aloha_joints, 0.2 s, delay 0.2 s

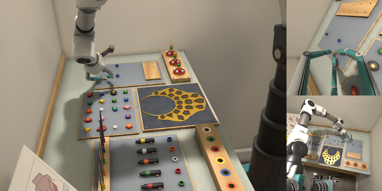R joints -39 96 -99 92 10 20 85, -390 -587 44, -67 27 -69, 69 -11 -72, 23, tips 0 -18 200, 16 8 200, -15 9 200. Torso joints 434. Base. Camera 787 -717 658, -83 21 -53, 27 96 -4
[-0.673, 1.673, -1.727, 1.600, 0.173, 0.342, 1.492, 0.13, 0.000, -0.018, 0.200, 0.016, 0.008, 0.200, -0.015, 0.009, 0.200, 0.434, 0.000, 0.000, 0.000]

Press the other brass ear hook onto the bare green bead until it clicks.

[-0.145, 1.722, -2.263, 1.820, 1.274, 0.306, 0.222, 0.13, 0.000, -0.018, 0.200, 0.016, 0.009, 0.200, -0.016, 0.009, 0.200, 0.434, 0.000, 0.000, 0.000]
